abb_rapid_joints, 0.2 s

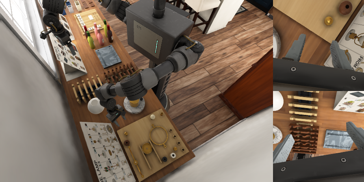R joints 139 40 -130 108 -75 33 150, 483 -345 419, 0 0 -100, 0 -100 0, 110. L joints 96 -7 -136 78 -70 13 84, 531 148 113, -2 40 -91, 100 3 -1, 52. Torso joints 823. Base. Camera 678 430 1079, -36 -33 -87, -69 72 0
T_ROB_R: MoveAbsJ [139.4,40.3,-129.5,108.4,-75.1,32.6,149.5], vmax, fine, tool0;
T_ROB_R: g_MoveTo 110.0;
T_ROB_L: MoveAbsJ [95.7,-6.7,-135.5,78.3,-69.8,13.1,84.1], vmax, fine, tool0;
T_ROB_L: g_MoveTo 52.5;
Set_torso [822.7];
Set_base [0.0,0.0,0.0];

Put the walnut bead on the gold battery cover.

T_ROB_R: MoveAbsJ [139.7,40.3,-129.5,108.2,-75.4,32.9,149.2], vmax, fine, tool0;
T_ROB_L: MoveAbsJ [94.6,-1.5,-137.0,75.4,-68.8,9.9,75.1], vmax, fine, tool0;
Set_torso [819.8];
